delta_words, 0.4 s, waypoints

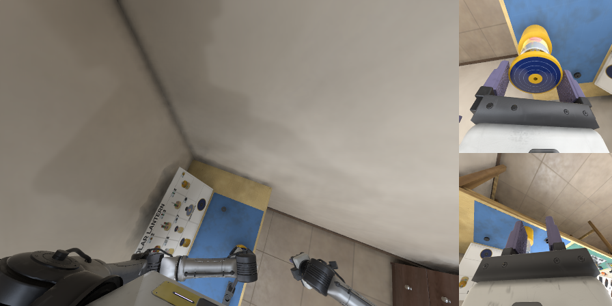R 277 805 -135, -1 100 0, 34 0 -94, 36. L 56 838 -115, 0 100 0, -76 0 65, 85. Base. Camera 1014, 0 91 42, 100 0 0

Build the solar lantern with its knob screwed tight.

L right 1 down 12 near 1 tipaway 0 close 15 B500500500
